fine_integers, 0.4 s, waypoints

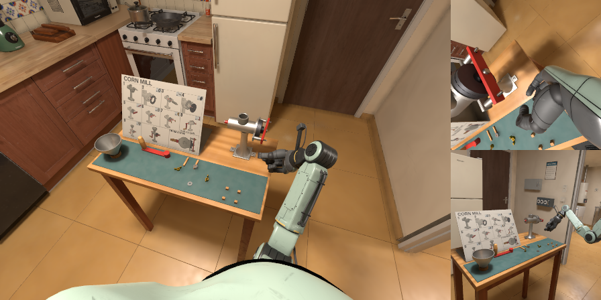R 606 189 101, -20 90 -39, 56 -22 -80, 15, tips 22 32 128, 23 80 131, 8 53 90, -13 48 80. Base. Head 31 49. Camera 97 41 739, 56 34 -75, 52 -85 0
60647,18941,10105,-18442,-7075,-1970,1497,2234,3227,12841,2292,8019,13078,822,5250,8956,-1327,4832,7957,0,0,0,5490,8513

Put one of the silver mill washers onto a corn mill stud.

55419,23771,8512,-19571,-11745,-1881,1515,2232,3225,12923,2258,8022,13078,822,5255,8972,-1324,4832,7968,0,0,2,5467,8517
